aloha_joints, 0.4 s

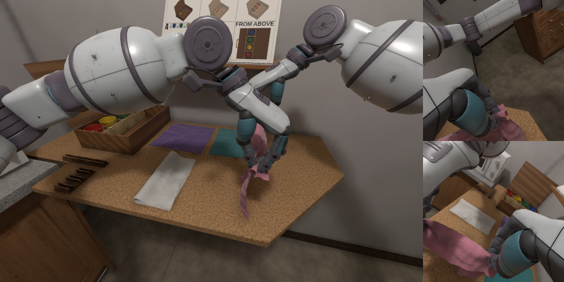R joints 122 37 -67 92 109 -80 -30, 740 -49 1117, 0 0 -100, 6 100 0, 0, tips 22 52 151, 30 69 154, 6 66 153. L joints 125 39 -73 117 110 -70 -15, 557 -35 1090, 0 0 -100, 7 100 0, 0, tips 21 -50 152, 30 -68 155, 6 -65 154. Torso joints 356. Base. Head 10 32. Camera 248 15 1328, 84 14 -52, 17 -99 0
[2.180, 0.686, -1.266, 2.049, 1.913, -1.224, -0.255, 0.00, 0.021, -0.050, 0.152, 0.030, -0.068, 0.155, 0.006, -0.065, 0.154, 2.131, 0.652, -1.172, 1.600, 1.905, -1.404, -0.525, 0.00, 0.022, 0.052, 0.151, 0.030, 0.069, 0.154, 0.006, 0.066, 0.153, 0.356, 0.000, 0.000, 0.000, 0.170, 0.551]

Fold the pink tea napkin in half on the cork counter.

[2.152, 0.740, -1.271, 2.075, 1.912, -1.217, -0.294, 0.00, 0.023, -0.061, 0.149, 0.029, -0.057, 0.151, 0.006, -0.063, 0.152, 2.113, 0.622, -1.184, 1.605, 1.875, -1.374, -0.506, 0.00, 0.023, 0.060, 0.148, 0.029, 0.061, 0.151, 0.006, 0.065, 0.152, 0.355, 0.000, 0.000, 0.000, 0.168, 0.550]
